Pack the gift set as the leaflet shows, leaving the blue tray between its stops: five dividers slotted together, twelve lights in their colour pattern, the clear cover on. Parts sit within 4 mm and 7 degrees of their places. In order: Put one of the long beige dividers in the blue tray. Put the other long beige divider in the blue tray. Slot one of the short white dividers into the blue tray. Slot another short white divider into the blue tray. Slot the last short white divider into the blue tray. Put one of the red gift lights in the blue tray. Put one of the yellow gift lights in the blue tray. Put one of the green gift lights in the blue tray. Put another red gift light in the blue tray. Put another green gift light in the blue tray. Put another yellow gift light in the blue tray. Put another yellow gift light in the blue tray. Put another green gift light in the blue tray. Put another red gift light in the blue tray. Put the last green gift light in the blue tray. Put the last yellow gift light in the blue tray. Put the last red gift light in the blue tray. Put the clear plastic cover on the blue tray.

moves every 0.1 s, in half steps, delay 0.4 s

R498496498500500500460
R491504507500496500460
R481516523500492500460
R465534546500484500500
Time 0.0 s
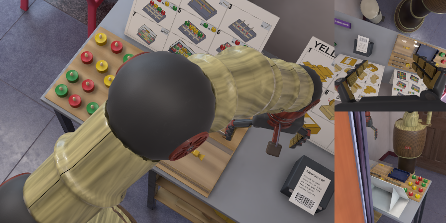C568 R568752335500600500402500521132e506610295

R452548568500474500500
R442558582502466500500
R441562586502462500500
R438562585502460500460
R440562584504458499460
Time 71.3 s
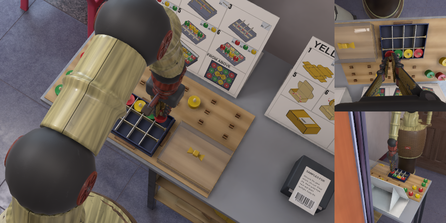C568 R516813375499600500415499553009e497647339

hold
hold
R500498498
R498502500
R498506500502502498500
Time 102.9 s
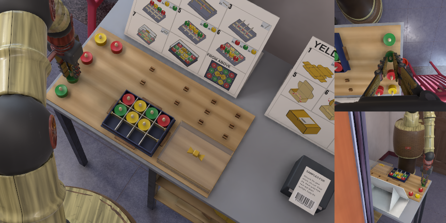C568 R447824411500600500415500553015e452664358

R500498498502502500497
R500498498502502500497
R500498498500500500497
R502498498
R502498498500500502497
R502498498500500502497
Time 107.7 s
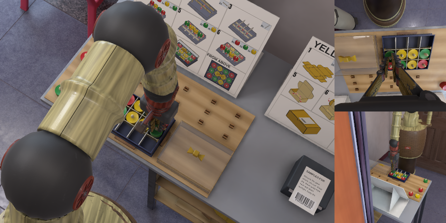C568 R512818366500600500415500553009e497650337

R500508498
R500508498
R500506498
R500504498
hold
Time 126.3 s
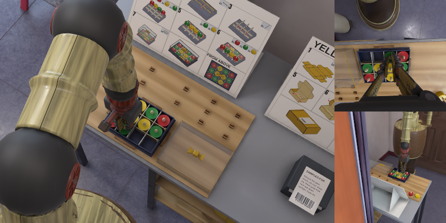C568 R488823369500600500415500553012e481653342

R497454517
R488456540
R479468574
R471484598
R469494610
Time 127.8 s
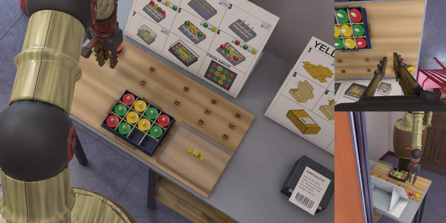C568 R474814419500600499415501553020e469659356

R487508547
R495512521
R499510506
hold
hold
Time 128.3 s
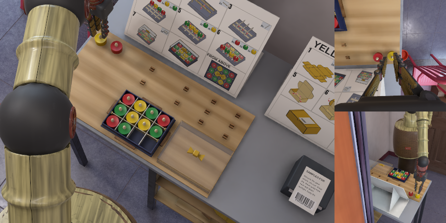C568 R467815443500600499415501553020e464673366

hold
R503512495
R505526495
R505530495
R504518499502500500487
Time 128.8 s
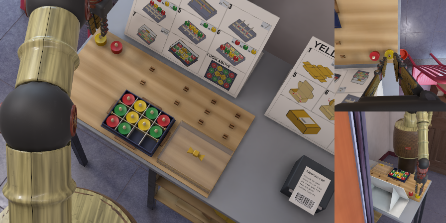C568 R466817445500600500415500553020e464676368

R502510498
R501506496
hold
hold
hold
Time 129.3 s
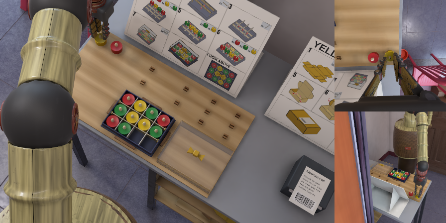C568 R467823445500600500415500553020e464680369

hold
hold
hold
R501496496500500502497
hold
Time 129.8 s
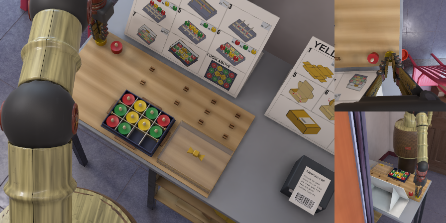C568 R467824445500600500415500553009e464681369

R502496498500500500500
hold
hold
R501474496
R503452491
R510434474
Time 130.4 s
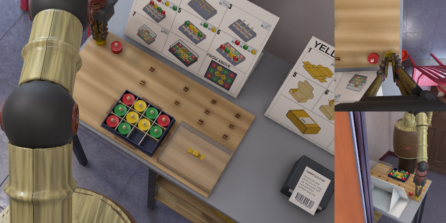C568 R467824445500600500415500553009e465681369

R520438444
R531452416
R539468399
R543486388
R543492388
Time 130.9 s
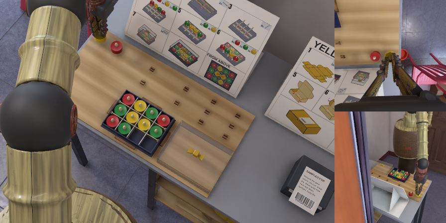C568 R467817443500600501415500553009e465674367

R543496388
R541498388
R541498386
R543498386
R543496386
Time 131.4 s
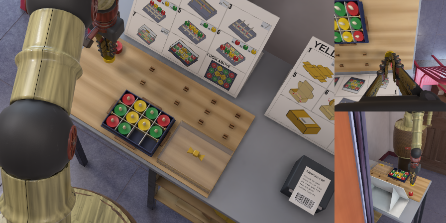C568 R476810419500600501415499553009e470657356

R543496386
R541496386
R541498390
R537506399
R531516414
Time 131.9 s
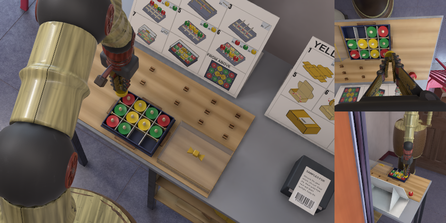C568 R487810392500600501415499553009e477648345

R520524444
R510526472
R503520493
R500510498
hold
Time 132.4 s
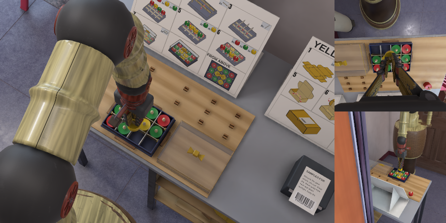C568 R496812366499600501415499553009e486643335

R499498496
hold
hold
hold
hold
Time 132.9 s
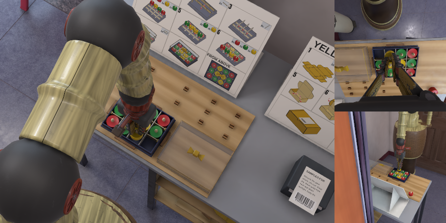C568 R497816363500600500415500553009e488647336

hold
R500502498
R497506496
R497508496
R500508498500502500500
R502508500
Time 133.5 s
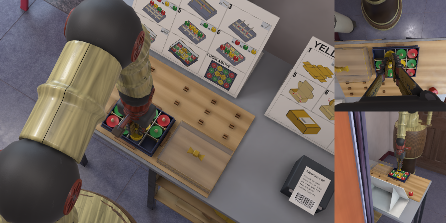C568 R497816363500600500415500553009e488647337

R502508500
R502506498
R500508498
R500508498
R500508498
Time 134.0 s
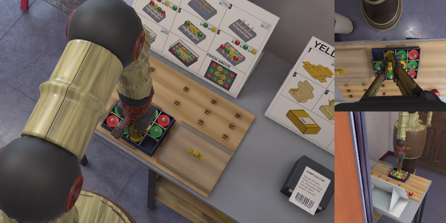C568 R497819363500600500416500554009e488649338

R500508498
R500508498
hold
hold
hold
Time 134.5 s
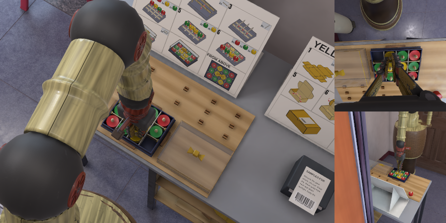C568 R497822363500600500416500554009e488652339

R502498498500500500506
hold
hold
R500496498
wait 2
R500494498500500500505
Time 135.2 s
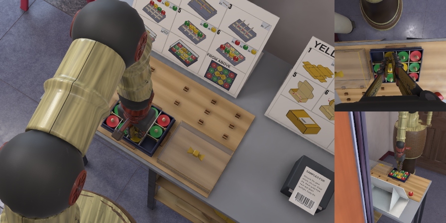C568 R497823363500600500416500554009e489653340

R500478498
R499460504
R494454529
R487460557
R479474586
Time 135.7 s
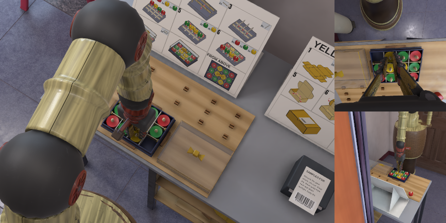C568 R497823363500600500416500554018e489653340

R476488605
R473498612
R473498612
R473496610
R475494609
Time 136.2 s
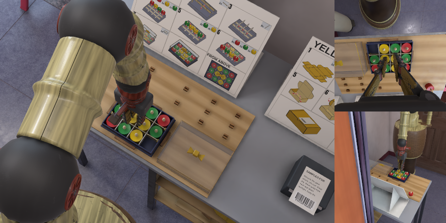C568 R494814375500600500416500554020e483648342

R475496611
R475496611
R473498612502498500500
R475498609
R477498601
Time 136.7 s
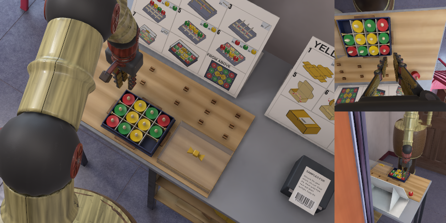C568 R488814401500600499416501554020e478654351

R481500586
R487504559
R493512533
R500510510
R502506502
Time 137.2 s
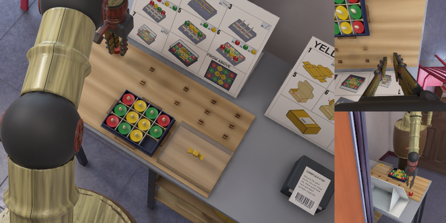C568 R481814429501600499415501553020e473666361

hold
hold
hold
R503512495
R503526495502500502500
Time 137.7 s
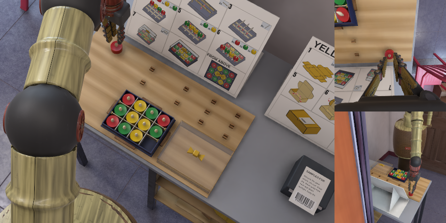C568 R479817438501600499415501553020e471672365

R503530495
R504520499502500502487
R502510498500500500500
R501504496
R500498498
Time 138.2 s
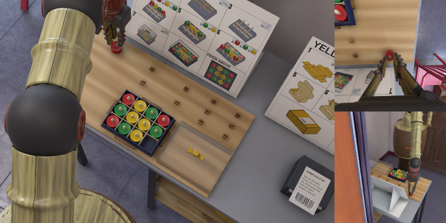C568 R480821438500600500415500553020e472675366

hold
hold
hold
hold
R502496498500500500497
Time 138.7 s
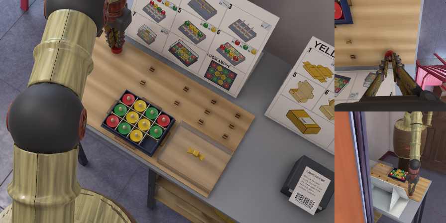C568 R480824438500600500415500553010e472677367

R502496498500500500497
R502496498500500500497
hold
R501494496
R501476496
R503454493
R508436476
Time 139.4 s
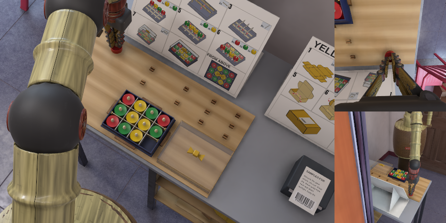C568 R480824438500600500415500553009e472677367

R518438447
R527452417
R533468400
R535486389
R537494389
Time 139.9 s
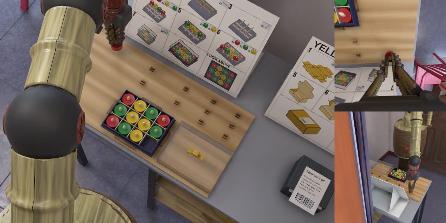C568 R481815435500600500415500553009e472671364

R537498389
R537498387
R537496387
R537496387
R537496389
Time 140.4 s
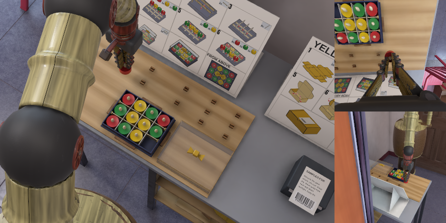C568 R489810410500600501415499553009e477655353

R535498387
R535498387
R535500389
R533508402
R525518417
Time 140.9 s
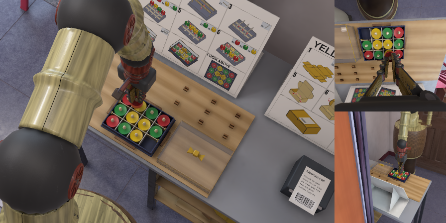C568 R498810383500600501415499553009e484647342

R516524449
R506526475
R501518494
R500508498
R500500498
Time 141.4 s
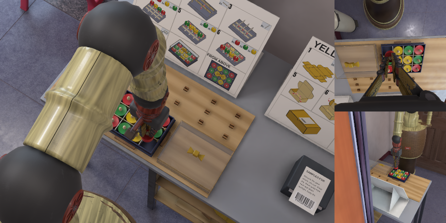C568 R505813359499600501415499553009e493643333

R499498496
hold
hold
hold
hold
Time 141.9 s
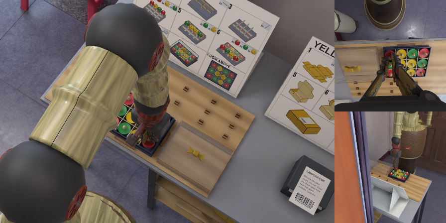C568 R506817357500600500415500553009e495647333

hold
R498498500
hold
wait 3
R500500498
R499506496
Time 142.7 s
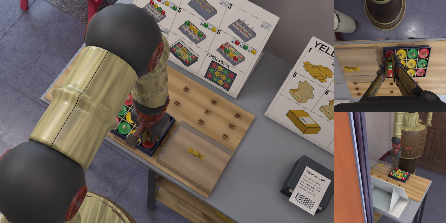C568 R506817357500600500415500553009e494647334

R499508496
R500508498
R500506500
R500508498
R499508496
R499508496
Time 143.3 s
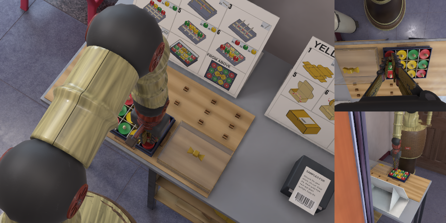C568 R506818357500600500415500553009e495648334

R500508498
R500508500
R500508500
R500506498
R500502498
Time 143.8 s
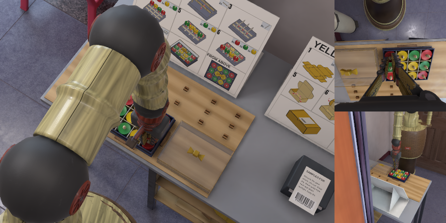C568 R506821357500600500415500553009e495650335

hold
R500498498
hold
hold
R500498498500500500506
hold
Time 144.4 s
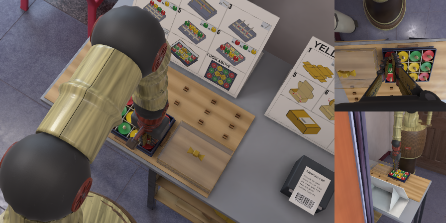C568 R506823357500600500415500553009e496653337

hold
hold
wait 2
R500484498502502500515
R500464498
R508446497500516500500
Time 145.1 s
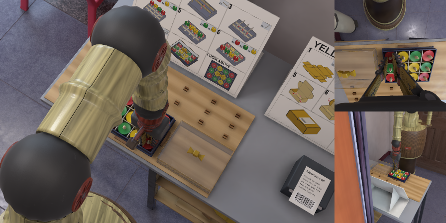C568 R506823357500600500415500553015e496653337

R519440493500540500500
R534448486500560500500
R544464481500568500500
R552478482500570502500
R552488482498570502500
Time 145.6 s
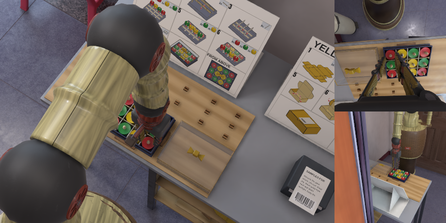C568 R507816357500600500419500559030e495648334

R552492482498570500500
R548496480500568500500
R548496480500568500500
R549496480500568500500
R554496481500570498500
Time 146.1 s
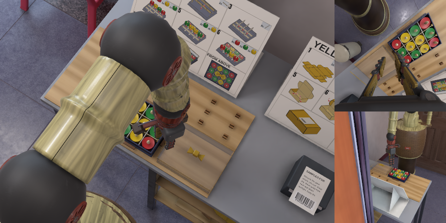C568 R520810353499600500472500596030e502641326

R555498479500570498500
R549500480500562500500
R540504484500548500500
R526506488500530498500
R511506494500514498500
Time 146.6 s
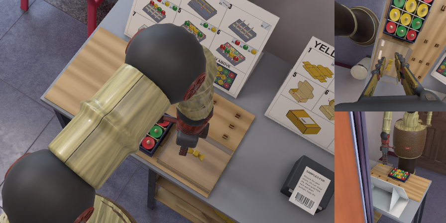C568 R533809348500600501531499595030e510642322

R500502498
hold
hold
hold
hold
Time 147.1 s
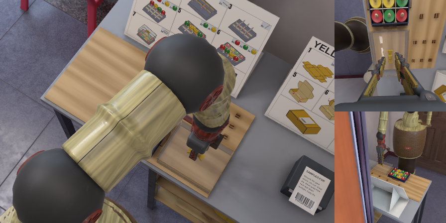C568 R539811346500600501554499584030e515644320

hold
R498510498
R500520500498500500500
R498524498
R500514502500500500479
R495508497
R498502498
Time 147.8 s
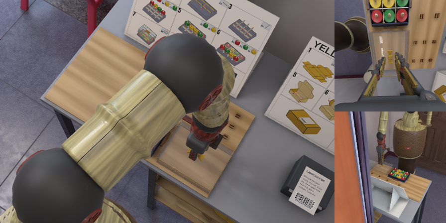C568 R539812346500600501553499585030e515645321

R498500498
hold
hold
hold
hold
